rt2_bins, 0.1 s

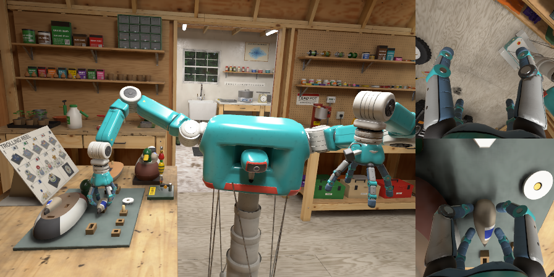R 236 -597 51, 0 1 -100, 52 85 1, 57, tips 0 -35 123, 35 0 123, 0 36 123, -35 0 123. L 509 248 300, 1 0 -100, 0 -100 0, 126, tips 0 73 123, 73 0 123, 0 -73 123, -73 0 123. Base. Camera 1195 -60 569, -97 -12 -23, -13 99 4

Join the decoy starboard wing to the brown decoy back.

0 128 128 126 128 128 128 156 128 129 128 127 128 128 128 127 128 129 128 128 128 128 128 128 128 128 0 128 128 128 128 128 128 128 128 128 128 128 128 128 128 128
